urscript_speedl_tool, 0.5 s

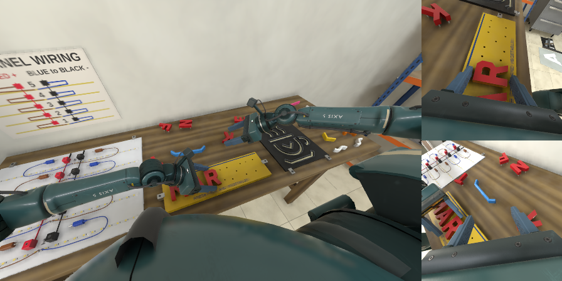R 75 386 403, -78 60 19, 24 1 97, 77. L -7 468 263, 75 61 27, 34 -1 -94, 77. Base. Head -20 46. Camera 504, 0 72 70, 100 0 0

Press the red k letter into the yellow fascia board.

speedl(in_tool([-0.001, 0.000, 0.000, 0.00, 0.00, 0.00]), a=5) # right
rq_move(70) # right
speedl(in_tool([0.002, 0.000, -0.001, -0.01, 0.00, 0.02]), a=5) # left
rq_move(76) # left
set_base([0.000, 0.000, 0.000])
set_head([0.00, 0.00])
